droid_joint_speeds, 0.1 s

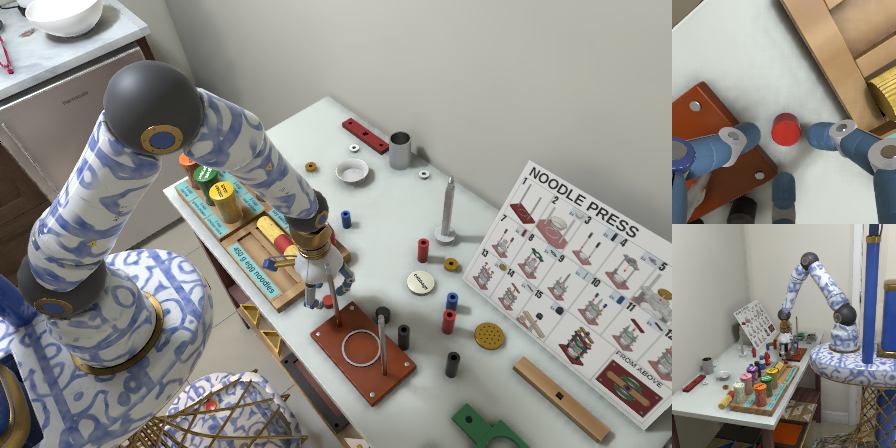R joints 34 37 18 125 -33 22 -14, 407 -117 52, 0 -1 -100, 90 43 0, 39, tips 0 -28 147, 23 14 147, -24 13 146. Torso joints 565. Base. Camera 167 -579 878, 34 54 -77, 77 -63 -10

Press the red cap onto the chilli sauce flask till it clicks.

[-0.13, 0.19, -0.16, -0.06, -0.09, -0.16, 0.09, 0.73, 0.000, 0.000, 0.000, 0.000, 0.000, 0.000, 0.000, 0.000, 0.000, 0.001, 0.000, 0.000, 0.00]
